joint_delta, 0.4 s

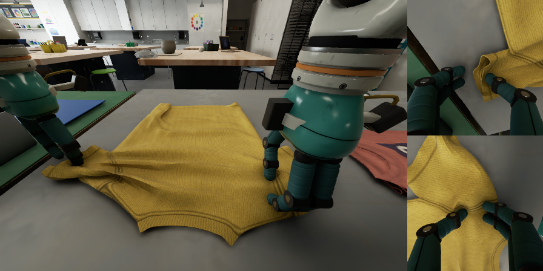R joints 83 54 -77 133 73 -85 -83, 320 -111 18, 0 1 -100, -100 1 0, 24, tips 0 -21 145, 12 20 146, -12 20 146. L joints 109 78 -113 125 -96 57 -52, 387 260 18, 0 1 -100, -51 -86 -1, 33, tips 0 25 145, 12 -24 146, -12 -25 146. Torso joints 441. Base. Head 0 35. Camera 192 0 197, 82 0 -57, 0 -100 0

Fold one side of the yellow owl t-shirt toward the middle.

R498501497498498499499501t500500500i500500500m500500500 L500495501505494503512494t500500500i500508500m500507500 B500500500
